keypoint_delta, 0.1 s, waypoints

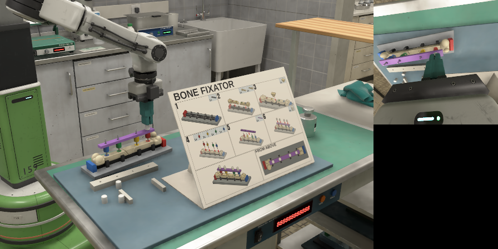R -123 473 1192, 0 100 -1, 75 0 66, 2. Base. Camera 599, 0 38 93, 100 0 0

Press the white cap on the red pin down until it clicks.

R501513499495500499501500505 B500500500
